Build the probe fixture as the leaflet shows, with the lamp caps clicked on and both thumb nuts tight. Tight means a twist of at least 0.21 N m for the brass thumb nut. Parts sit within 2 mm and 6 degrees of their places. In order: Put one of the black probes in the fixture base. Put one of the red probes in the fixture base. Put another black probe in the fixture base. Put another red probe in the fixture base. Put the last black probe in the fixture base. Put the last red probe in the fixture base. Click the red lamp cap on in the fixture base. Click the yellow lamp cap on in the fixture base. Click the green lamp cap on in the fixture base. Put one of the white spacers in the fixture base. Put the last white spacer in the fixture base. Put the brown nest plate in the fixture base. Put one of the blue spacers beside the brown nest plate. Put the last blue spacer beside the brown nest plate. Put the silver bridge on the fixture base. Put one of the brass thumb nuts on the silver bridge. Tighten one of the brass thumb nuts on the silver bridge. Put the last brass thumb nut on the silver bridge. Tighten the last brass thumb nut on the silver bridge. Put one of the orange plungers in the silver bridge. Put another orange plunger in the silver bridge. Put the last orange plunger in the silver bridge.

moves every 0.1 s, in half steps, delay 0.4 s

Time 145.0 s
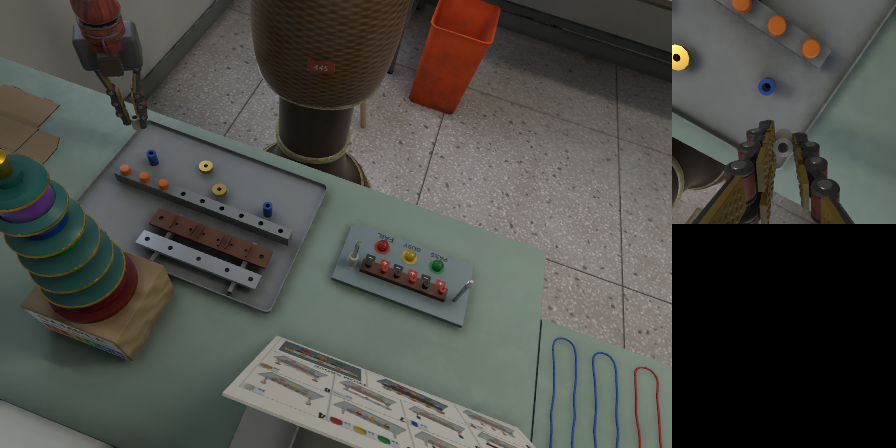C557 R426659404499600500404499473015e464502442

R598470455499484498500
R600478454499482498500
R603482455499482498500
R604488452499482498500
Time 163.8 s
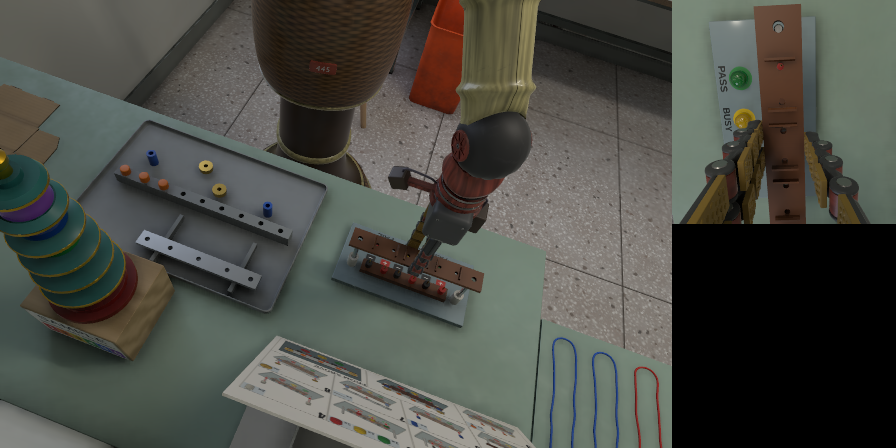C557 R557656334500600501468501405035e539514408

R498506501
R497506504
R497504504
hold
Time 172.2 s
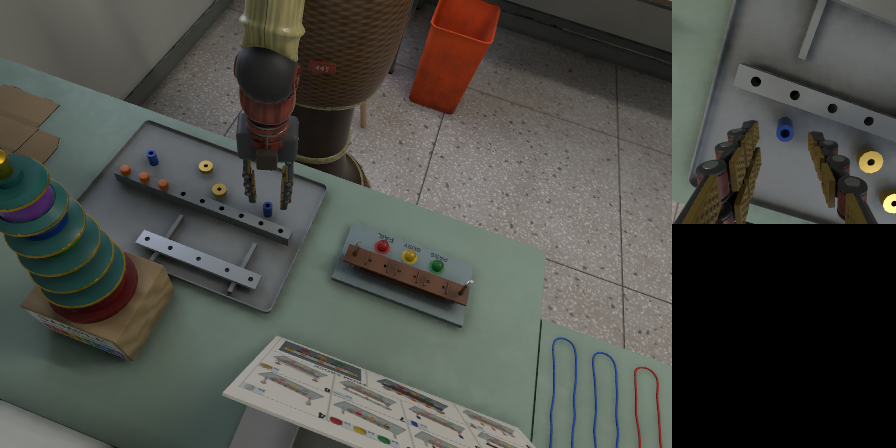C557 R492668368500600500400500496045e502507418

R499518503
hold
hold
hold
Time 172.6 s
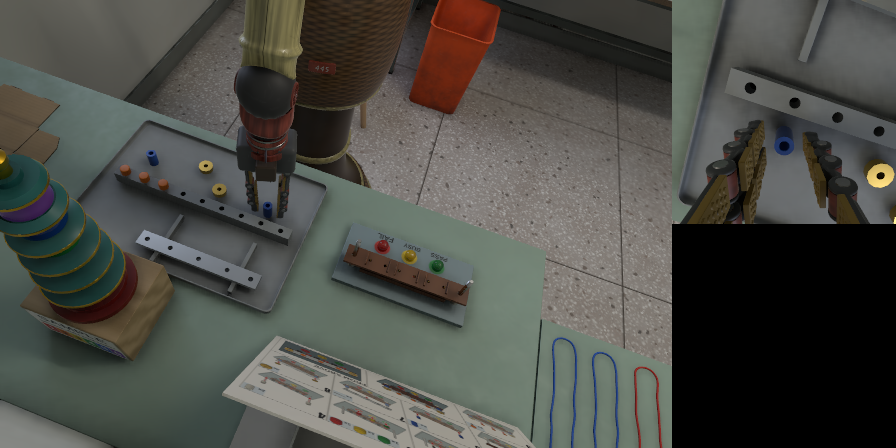C557 R492675368500600500400500497035e501512415

R501498502
hold
R501498502
hold
R500498504
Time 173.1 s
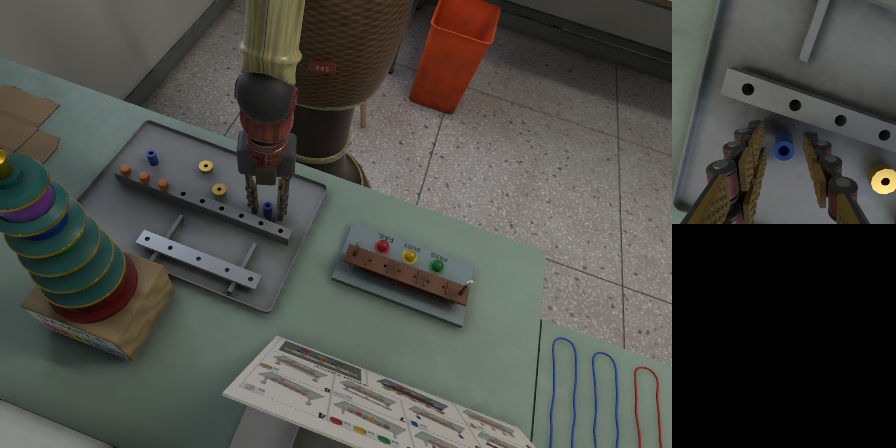C557 R492677368500600500400500497034e501514414

hold
hold
R498496501500500500466
hold
hold
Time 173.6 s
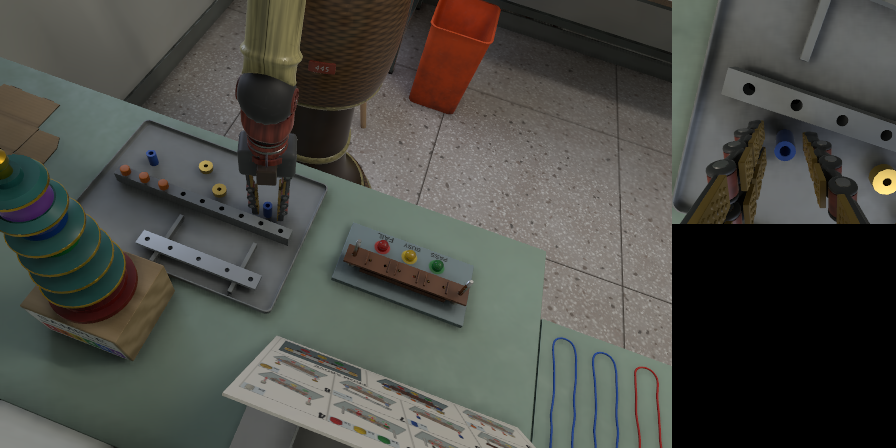C557 R492677368500600500400500497034e501514414

R501498502
hold
hold
hold
hold
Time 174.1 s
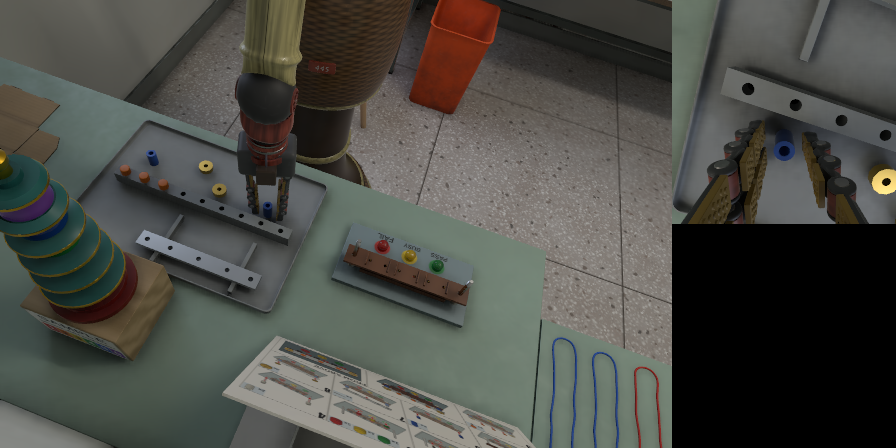C557 R492677368500600500400500497031e501514414

hold
hold
hold
R499496503
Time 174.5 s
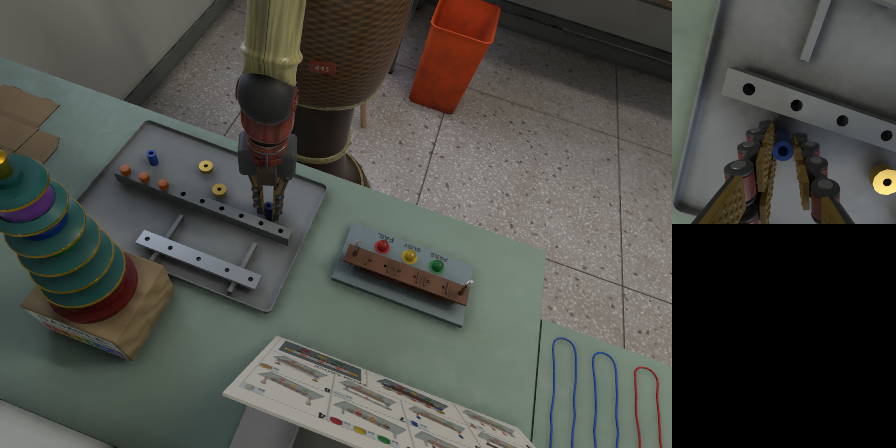C557 R492677368500600500400500497016e501514413

hold
R499496503
R499496503
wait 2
R499476503
R498452501500498500500
R500428500500492500500
R504418500500484500500
R511416494500474500500
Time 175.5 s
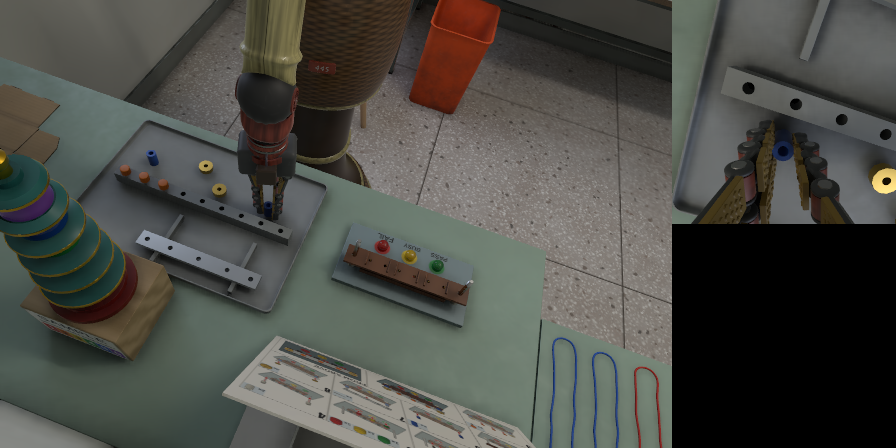C557 R492677368500600500400500497015e501514414

R519422490502466499500
R529434482502462499500
R536444479502462499500
R542454476500462500500
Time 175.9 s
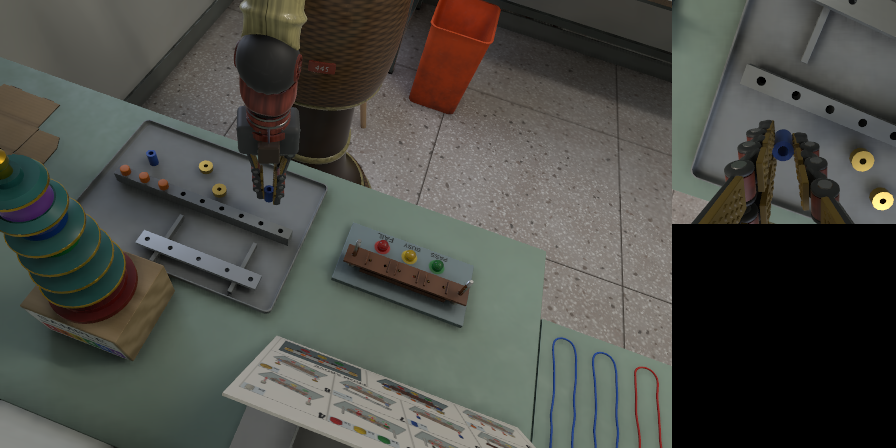C557 R493662368500600499401500488015e503504420

R545464474500464500500
R547470473500464500500
R549476472500462500500
R550484471499462498500
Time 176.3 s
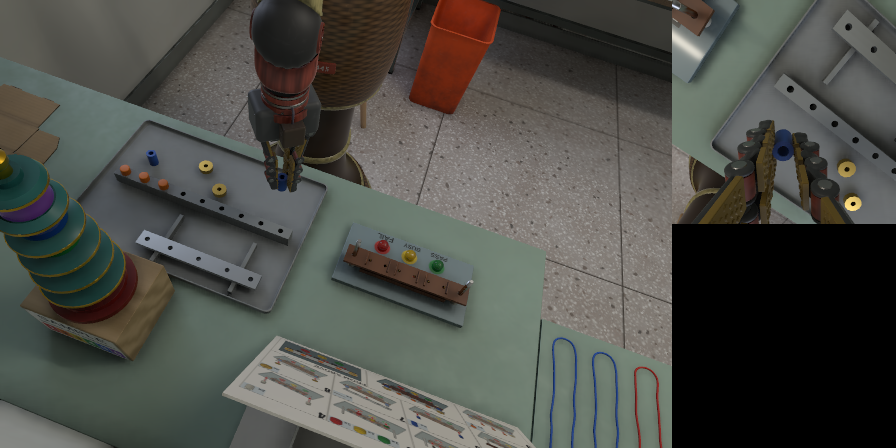C557 R499648363500600500408500461015e507495425

R552488470501464497500
R552490470499464498500
R554494469499462498500
R556498468499462498500
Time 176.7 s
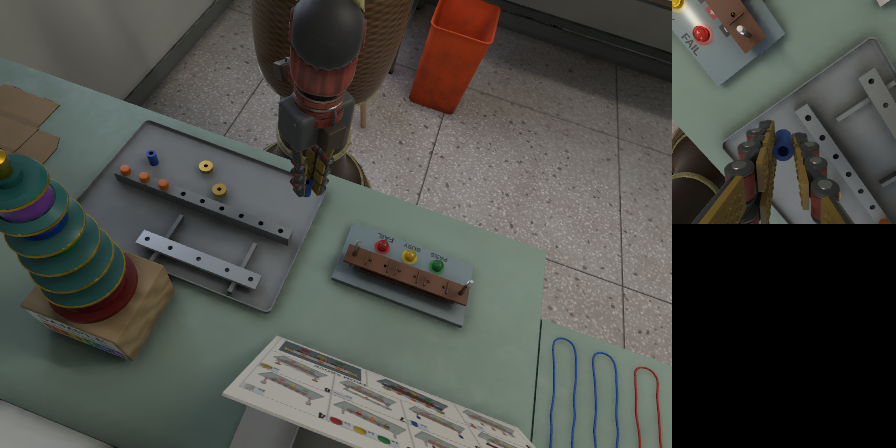C557 R510643357499600500423499437015e513493425

R556504466499464498500
R552520470499466498500
R542534476499470498500
R525538487499480498500
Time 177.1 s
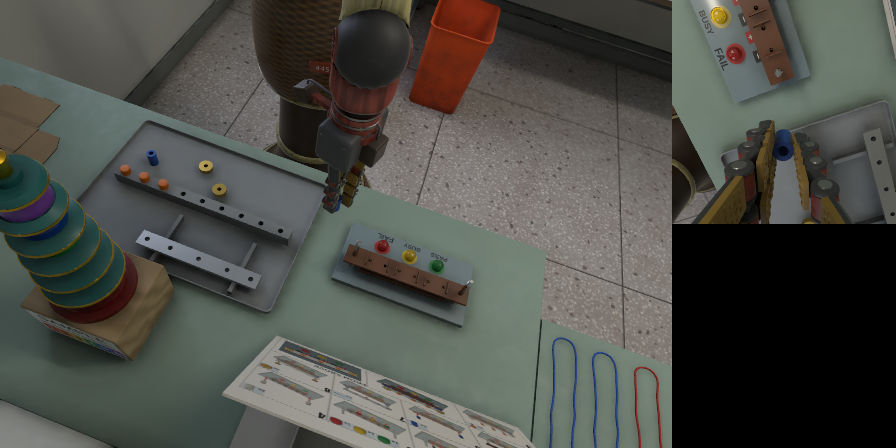C557 R522642349500600501444500417015e519495422

R509532495497490499500
R499516503497496499500
hold
hold
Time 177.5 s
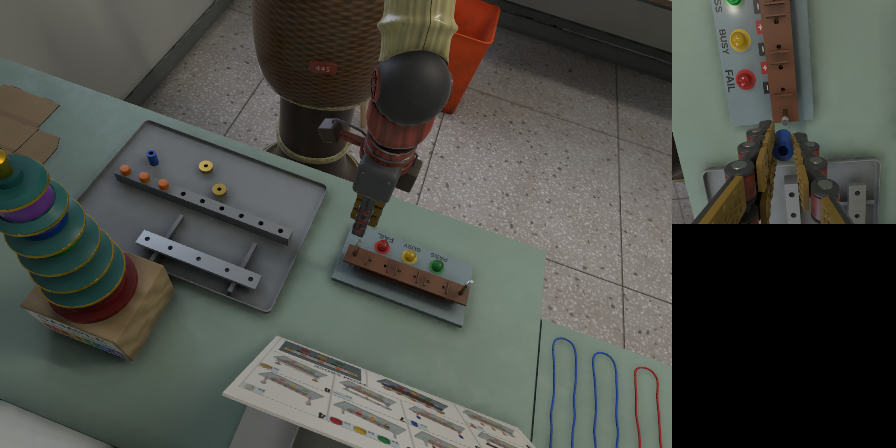C557 R533648343500600501465501406015e525502416

hold
R498500501
R496504502
R497506504
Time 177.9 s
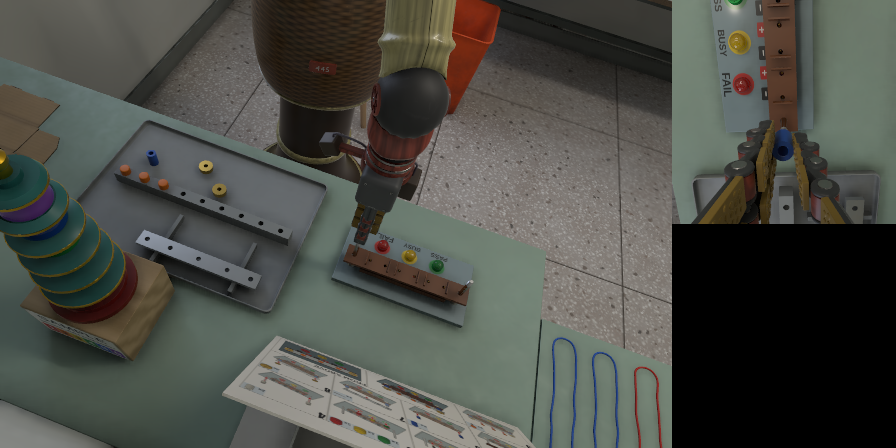C557 R533651343500600500468500405015e526505414

R497506504
R497506504
R497508504
R498508501
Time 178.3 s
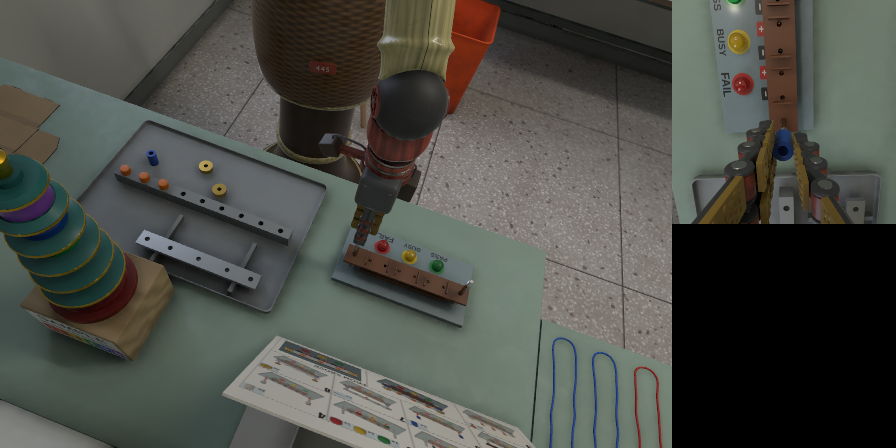C557 R533652343500600500468500405015e526505414

R499508503
R499508503
R497508504
R497508504
